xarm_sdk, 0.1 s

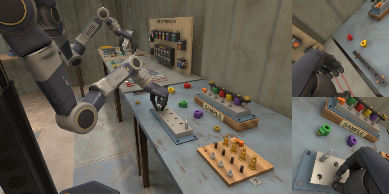R 477 -29 46, -1 1 -100, 94 -33 -1, 2, tips 15 35 124, 17 58 126, 7 44 63, -10 42 56, -22 42 51. L 439 346 251, 0 0 -100, -98 18 0, 39, tips 15 -20 124, 21 -75 125, 4 -74 125, -12 -75 122, -27 -77 109. Base. Camera 204 -688 425, 28 87 -41, 94 -33 -5
right.set_servo_cartesian([476.7, -28.7, 46.0, -179.4, -0.5, 70.8])
right.set_gripper_position(14)
right.move_thumb(15.1, 34.6, 124.3)
right.move_index(16.6, 58.1, 125.8)
right.move_middle(6.7, 44.4, 63.1)
right.move_ring(-9.9, 42.2, 56.0)
right.move_little(-21.7, 41.7, 50.8)
left.set_servo_cartesian([438.5, 346.3, 250.8, 180.0, 0.1, -100.3])
left.set_gripper_position(348)
left.move_thumb(14.6, -19.9, 124.4)
left.move_index(20.9, -74.5, 125.0)
left.move_middle(4.1, -74.0, 125.1)
left.move_ring(-12.4, -75.1, 121.7)
left.move_little(-27.3, -77.4, 109.4)
base.move(0.0, 0.0, 0.0)

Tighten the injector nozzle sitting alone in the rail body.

right.set_servo_cartesian([477.1, -27.8, 46.0, -179.8, -0.2, 42.8])
right.set_gripper_position(0)
right.move_thumb(19.3, 50.1, 119.2)
right.move_index(18.7, 42.4, 120.1)
right.move_middle(6.7, 44.6, 63.2)
right.move_ring(-10.0, 42.4, 55.9)
right.move_little(-20.9, 41.0, 51.2)
left.set_servo_cartesian([438.6, 346.1, 250.5, 180.0, 0.1, -100.3])
left.move_thumb(15.0, -20.2, 124.3)
left.move_index(20.9, -74.6, 125.0)
left.move_middle(4.1, -74.2, 125.1)
left.move_little(-27.2, -77.8, 109.4)
base.move(0.0, 0.1, 0.0)
